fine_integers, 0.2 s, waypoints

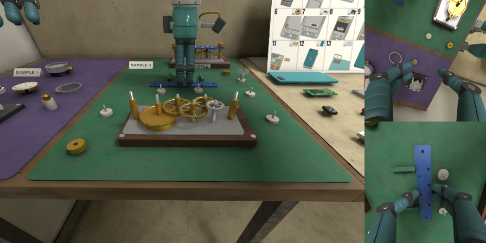R 569 -5 20, 0 0 -100, -100 0 0, 24, tips 0 -21 145, 12 20 147, -12 19 146. L 423 222 162, -1 -1 -100, -96 -29 1, 51, tips 0 34 146, 12 -33 147, -12 -34 147. Base. Head 0 37. Camera 188 0 166, 80 0 -60, 0 -100 0
56902,-482,1981,-22245,22138,27,2416,0,-2144,14531,1152,2015,14666,-1151,1949,14626,42305,22175,16196,25159,-18645,-42,5077,0,3438,14592,1152,-3347,14657,-1151,-3350,14688,0,0,0,17,6449

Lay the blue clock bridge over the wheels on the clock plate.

56903,-483,1675,-22245,22137,24,2428,0,-2141,14609,1151,2027,14661,-1151,1950,14630,42287,22162,16214,25159,-18645,-43,5097,0,3461,14595,1151,-3337,14661,-1151,-3319,14692,-8,-15,0,21,6445
